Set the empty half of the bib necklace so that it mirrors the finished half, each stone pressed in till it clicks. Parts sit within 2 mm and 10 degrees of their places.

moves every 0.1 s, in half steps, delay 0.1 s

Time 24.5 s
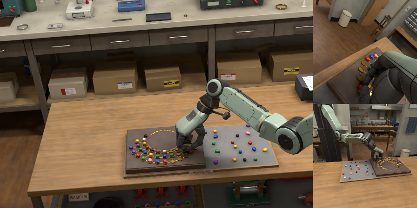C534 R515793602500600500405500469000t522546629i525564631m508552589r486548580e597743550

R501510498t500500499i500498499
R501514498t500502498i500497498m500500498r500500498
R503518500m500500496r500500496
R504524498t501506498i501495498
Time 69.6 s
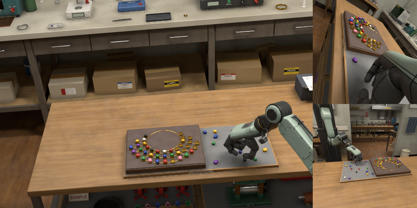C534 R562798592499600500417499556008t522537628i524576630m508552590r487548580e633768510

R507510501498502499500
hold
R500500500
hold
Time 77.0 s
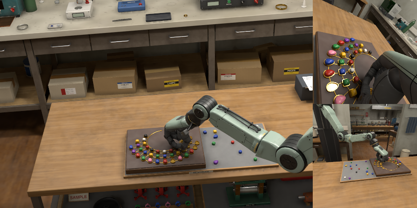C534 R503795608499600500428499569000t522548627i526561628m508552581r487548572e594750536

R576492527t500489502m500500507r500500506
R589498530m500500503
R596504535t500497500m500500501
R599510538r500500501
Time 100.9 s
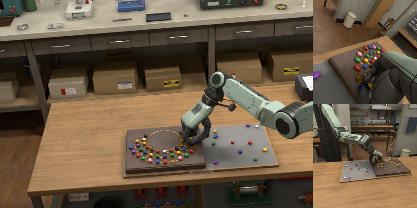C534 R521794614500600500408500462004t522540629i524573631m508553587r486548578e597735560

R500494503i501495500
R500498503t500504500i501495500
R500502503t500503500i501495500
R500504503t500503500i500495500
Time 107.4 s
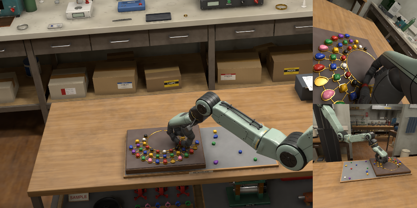C534 R506795612500600500428500569000t522543628i525569630m508554576r486551568e595749538

R500508500t502506498i500494497
Rt500502499i500498499
R500502500t499500500i500501500
Rt500499500
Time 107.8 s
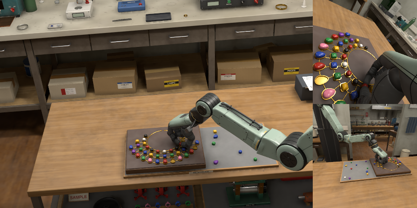C534 R506796612500600500428500569000t522542628i525569631m508554576r486551568e595749538

Rt500499500i500501500
Rt500499500i500501500
Rt500497500i500503500
Rt500497499
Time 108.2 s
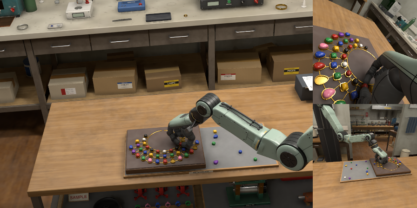C534 R506796612500600500428500569003t522541629i525571631m508554576r486551568e595749538

Ri500503500m500499502r500499502
Rt500499500i499501500m500499507r500498506
R500498500t501502501i499499500m499499513r500497512
R500488500t501502500i500497499r500498509
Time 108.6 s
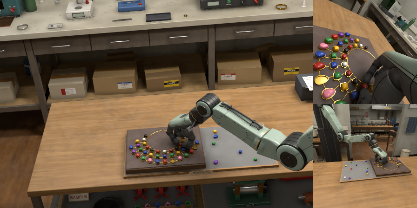C534 R506796612500600500428500569006t522538628i524574631m508553580r486550571e595749538

R500480500t501501501i500499500r500499506
R500482500t500503500i500496500m500500502r500500502
Rt500504500i500495500
hold
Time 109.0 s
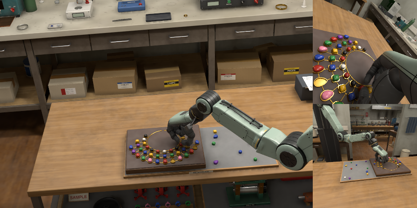C534 R506793612500600500428500569002t523541629i524571631m508552589r486548580e595749538

R499502502t500504500i501495500
R499504502i501495500
R500506500t500503500i501495500
R503510500t500504500i500497500
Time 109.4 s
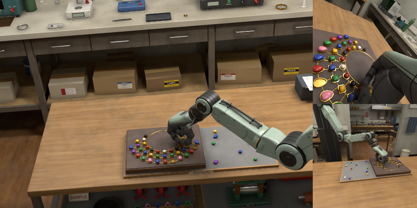C534 R506793612500600500428500569000t523545629i525565631m508552589r486548580e595749539

R503514500t500504500
R503518497t500504500
R503524497t500500499i500499499
R504530498t501504498i501495498m500500498r500500498
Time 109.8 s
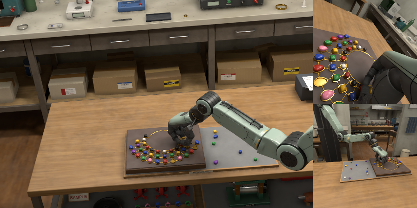C534 R506794612499600501428499569000t522547629i525564631m508552589r486548580e595749538

R504532498t501507496i501492496m500500496r500500496
R504530498t501509497i501491497
R504530498m500500496r500500496
Ri501493498m500500496r500500497
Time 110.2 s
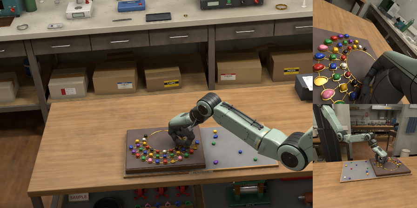C534 R506795612499600501428498569000t522547627i526561628m508552586r486548576e595749538

Rm500500496r500500497
R504526498t501508498i501494498r500500497
R513506503498502496500t501504499i500499499m500500501r500501500
R525486510498504496500t500496501i499508501m500500503r500500504
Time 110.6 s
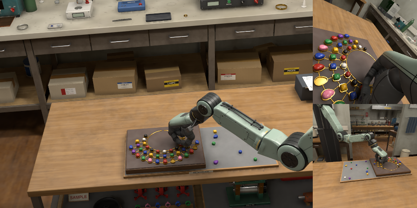C534 R506795612499600501428499569000t522547627i526561628m508553582r486548572e595749538

R548484524498510499500t500490502i498514502m500501505r500500507
R570490535500516500500t500489502i498513502m500502504r500500506
R585504542500518500500t500493501m500500503
R587510546500520500500m500500502
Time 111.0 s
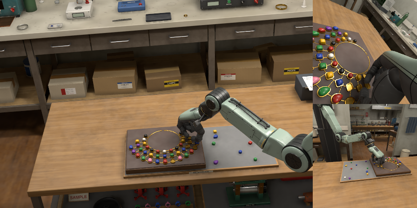C534 R518793618500600500435500576007t522538629i524575630m508554587r486548579e600752538

R584516543500520500500
R576518540501518498500m500500502
R563518534501514498500
R548518524500510500500m500499501
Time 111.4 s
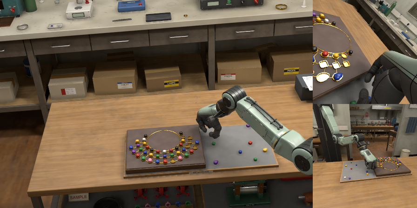C534 R536796628500600500446500584009t522537629i523576631m508553589r486549580e608755538

R530522514500506500500
R514520509501504498500
R505512504
hold
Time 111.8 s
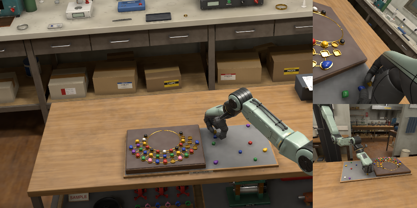C534 R542800631500600500450500586008t522537629i523576631m508552589r486549580e611756538

hold
hold
R498506499t500499500
R498510499t500501500i500498500
R500510500t500504500i501495500
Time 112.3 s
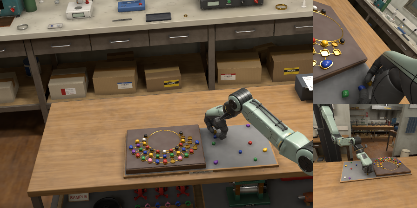C534 R542801631500600501450499586008t522537629i523576631m508552589r486549580e611756538

R500508500i501495500
Ri501495500
Ri500495500
Rt500502500i500495500
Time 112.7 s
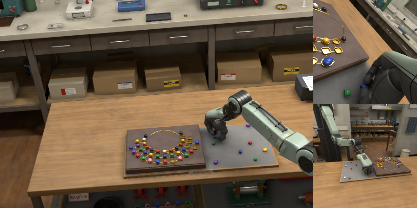C534 R542803631500600500450500586002t522540629i524571631m508552589r486549580e611756538

Rt500503500i500495500
Rt500501499i500498498
R500500500t501504497i501495496m500500498r500500498
R500494500t501508495i502492494m500500496r500500496
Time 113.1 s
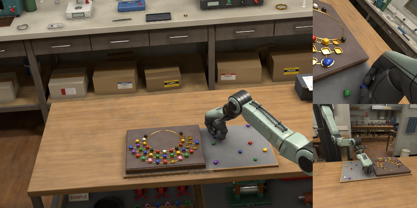C534 R542802631500600501450499586000t522541629i524568632m508552589r486549580e611756538

R500486500t501509495
R500480500t501510496i502491496m500500496r500500496
R501480498498502499500m500500496r500500497
R507486495500514500500m500500496r500500497
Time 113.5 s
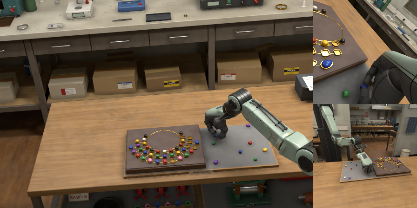C534 R542800630500600501450500586001t522540629i525568630m508552585r486549575e611756538

R512492492500526500500t502510495m500500496r500501497
R516494490500532500500
R517496488500536500500m500500496r500501497
R519498487500540500500
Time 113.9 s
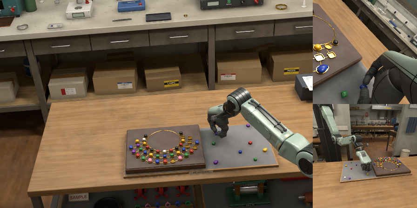C534 R544797629500600500465500594001t522540629i525568631m508552580r486550572e611757536

R520498485498544499500m500501497r500501497
R520498485498546499500
R521500484500550497500
R521500484500550497500m500501499r500501499
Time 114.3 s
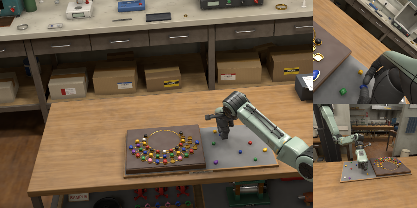C534 R548797626499600500497500600001t522540629i525568631m508553577r486551568e610758533

R521500484500548500500
R520500485500548500500
R520502485498546499500
R519504487498540499500
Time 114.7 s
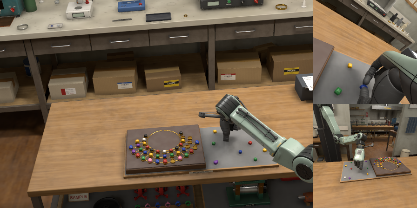C534 R553797622499600501535500594001t522540629i525568631m508554576r486552568e607757532

R516504487498538499500
R515504489498534499500
R512506492498530499500
R509514495500518497500
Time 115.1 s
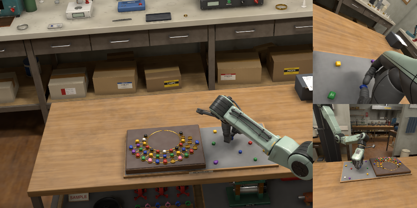C534 R557798620499600500561500580001t522540629i525568631m508554576r486552568e603755534

R503518497
R500520500
R500520500
R500514500
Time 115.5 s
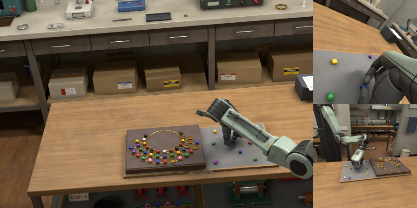C534 R558802619500600500567499574001t522540629i525568631m508554576r486552568e602755534

R500508500t502508497i501493497
Rt501503499i500498499
Rt500499500i500501500
hold
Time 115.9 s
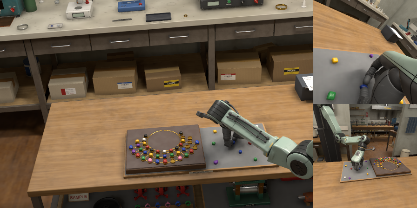C534 R558803619500600501567499574002t522541629i525568631m508554576r486552568e603755534

Rt500498500i500501500
Ri500501500
Rt500496500i500504500
Rt500493501i499509500m500499504r500499503
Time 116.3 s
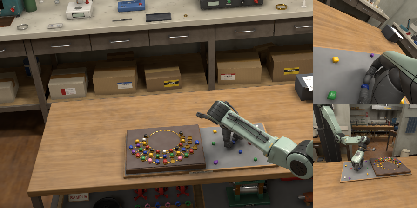C534 R558803619500600500567499575004t522539628i525569631m508554576r486552568e603755534

Rt500495500m500498508r500499506
Rt500499500m500498509r500499506
R500498500t500502500i498502500m500499508r500499507
R500488500m500500506r500499506
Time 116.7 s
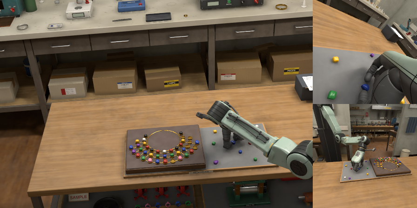C534 R558804619500600500567499575012t522534629i525577631m508552583r486550573e603755534

R500480500i499500500r500498505
R500480500i500499500m500501502
R500488500
R500494500m500500501
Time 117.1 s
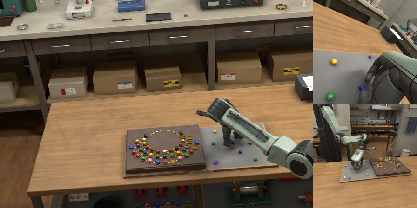C534 R558800619500600500567500575011t522535629i523578631m508552589r486548579e602755534

hold
hold
hold
R505492507499502502500
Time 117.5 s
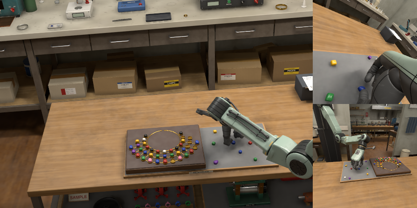C534 R558800619500600500567500575010t522535629i523577631m508552589r486548579e602755534

R512484517499506502500t500502499i500497499m500500499
R524484533500510500500t500501500i500498500m499500500
R536492548500514500500t500501499i500499499
R545498561500518500500t501503499i501497499m500500499r500500499
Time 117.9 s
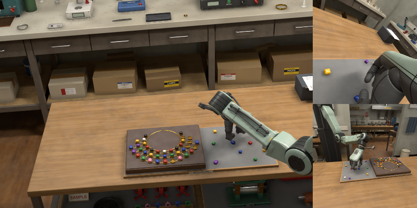C534 R562797624500600500571500571008t522537629i524575630m508552589r486548579e602753537

R547500568500520500500t500499500i500500501m500500501r500500501
R546502564501520498500t500501500i500498500m500500499r500500499
R540504555501518498500t500500501i500501501m500500501r500500501
R534506544500514500500i500501500
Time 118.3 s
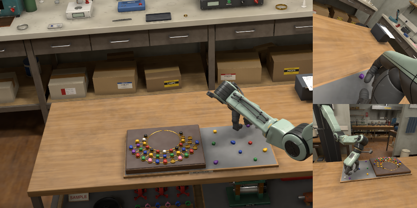C534 R572797638500600500580500559007t522537628i524574630m508552589r486548579e602748547

R526508535502510501500
R516512521503506500500
R509514510501504498500
R502510504
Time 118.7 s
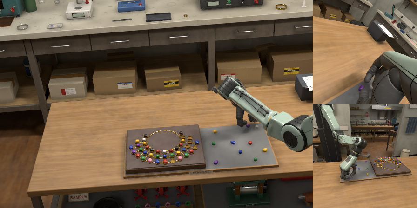C534 R577800645500600500584500554007t522538629i524575631m508552589r486548580e602744553

hold
hold
R500498500
R500500500
R500506500
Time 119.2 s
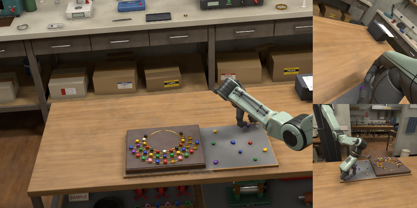C534 R577800645500600500585500553007t522538629i524575631m508552589r486548580e602743554

R500510500t500501500i500498500
R500510500t500504500i500495500
R500506500
R500504500t500504500i501495500
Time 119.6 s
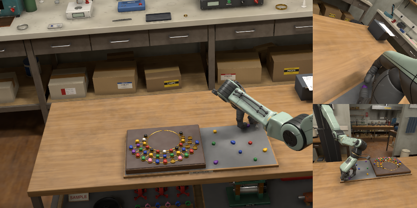C534 R577802645500600500585500553003t522540629i524573631m508552589r486548580e602743554

Ri501495500
Rt500502500i501495500
Rt500499499i500499499
Rt500502498i500497498m500500499r500500499
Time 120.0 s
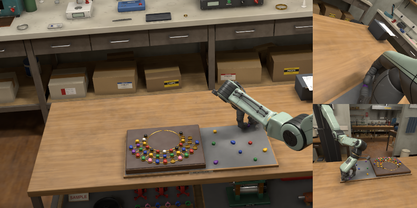C534 R577803645500600500585500553000t522542629i525569632m508552589r486548580e602743554

R498498499t500504497i500496497m500500496r500500496
R493492496500498500500t501506498i501495498
R484484492500492500500i501494497m500500496r500500496
R467482486500484500500t501507497m500500496r500500497
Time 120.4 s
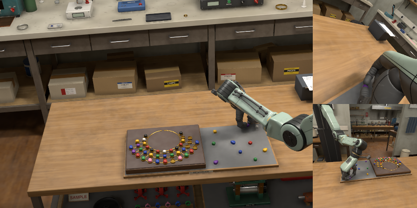C534 R576801645500600500584500555000t522542629i525568631m508552586r486548576e602743554

R453484479500478500500t501508497i501493497m500500496r500500497
R439486470500472500500t501509496i502492496m500500496r500501497
R430486465500468500500
R424486466500466500500t501510495i502491495m500500497r500501497
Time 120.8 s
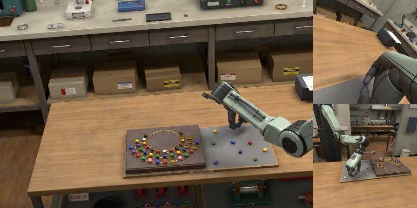C534 R564798639500600500572500569000t522542629i525568631m508552581r486549572e600745549

R424488466500466500500
R424488463499464502500i501490495m500501497r500501497
R424488463499464502500
R424488466499466502500
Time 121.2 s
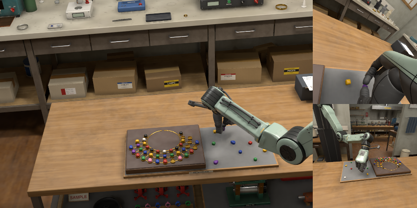C534 R548795631501600500551500586000t522542629i525568631m508553578r486550569e596747543

R424488466500466503500m500501498r500502498
R424490466502464501500
R427492465500464500500
R433492468499468502500
